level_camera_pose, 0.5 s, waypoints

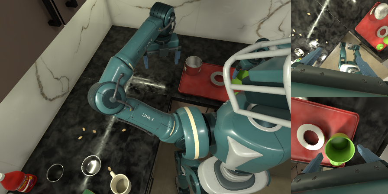R 508 825 653, 0 100 0, 99 0 14, 110. L 28 532 501, 0 100 0, 99 0 14, 110. Base. Camera 927, -6 84 54, 100 7 0
R627706413500600500599500514110 L507633375500600500599500514110 B500500500

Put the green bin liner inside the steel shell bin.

R627708413500600500599500514104
